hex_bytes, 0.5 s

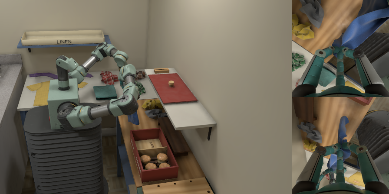R -47 931 1600, 12 98 15, -99 13 -6, 3, tips 0 -6 145, 10 7 146, -9 4 146. L -90 931 1754, 18 98 -9, -9 -7 -99, 0, tips 0 6 147, 6 -7 146, -5 -3 145. Base. Camera 1156, 2 49 87, 100 -4 0

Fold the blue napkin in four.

7DC82079780A7F0866F728008008008008008008008008008117E47957F57FE853EA9800800800800800800800800800800800800
